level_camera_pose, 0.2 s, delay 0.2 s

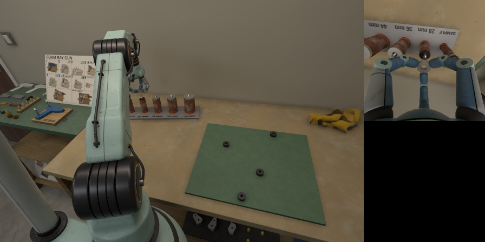R -266 522 936, 0 100 1, -86 0 51, 24, tips 0 -22 133, 17 9 132, -17 9 132. Base. Camera 664, -6 62 78, 100 9 0
R434631484500600501414500551024t500500500i500500500m500500500 B500500500

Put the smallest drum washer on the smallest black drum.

R433637484500600501414500551009t500503499i497498498m504498498
